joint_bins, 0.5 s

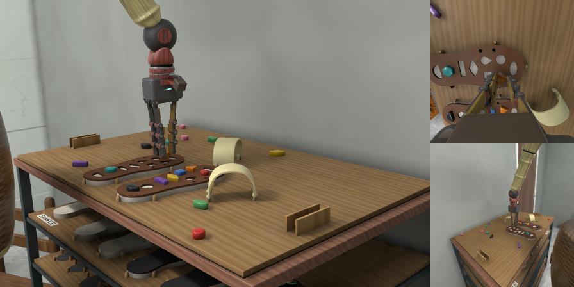R joints 24 14 56 77 0 32 -107, 524 -216 67, 0 0 -100, 99 -13 0, 24. Torso joints 347. Base. Camera -280 -1153 369, 71 67 -24, 68 -73 -3

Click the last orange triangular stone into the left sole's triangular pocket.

127 127 128 129 128 128 128 29 128 128 128 128
